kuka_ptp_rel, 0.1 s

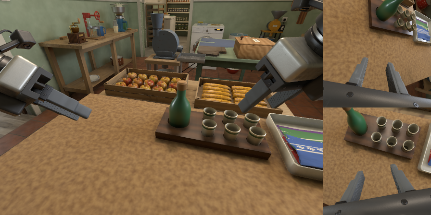R joints 148 38 -119 118 116 -60 42, 407 -89 1018, 41 23 -89, 49 -87 0, 55. L joints 84 99 -55 135 120 -67 31, 328 250 987, 43 -53 -74, -27 -85 45, 38. Torso joints 271. Base. Head 15 33. Camera 126 23 1164, 81 22 -54, 26 -97 0

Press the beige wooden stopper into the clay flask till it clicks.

R: PTP_REL {A1 0.55, A2 1.29, A3 -0.08, A4 1.10, A5 -0.11, A6 -0.38, A7 -0.01}
L: PTP_REL {A1 -0.02, A2 -0.09, A3 0.00, A4 -0.03, A5 -0.06, A6 -0.02, A7 0.05}
